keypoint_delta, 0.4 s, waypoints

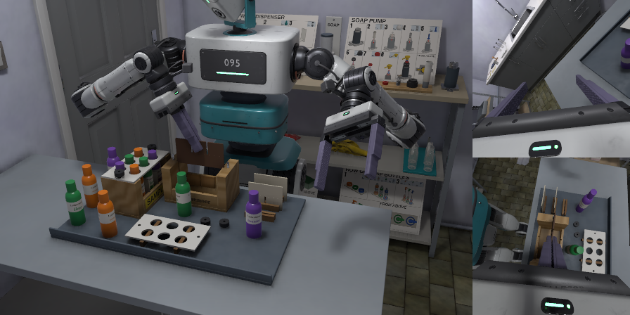R -115 531 1131, 45 88 -16, -33 0 -94, 2. L 216 487 862, -26 57 -78, -61 53 59, 128. Base. Camera 1541, -1 45 89, 100 2 0

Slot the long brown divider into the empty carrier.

R500554501499500495501500503 L501500500498499501497501499 B500500500
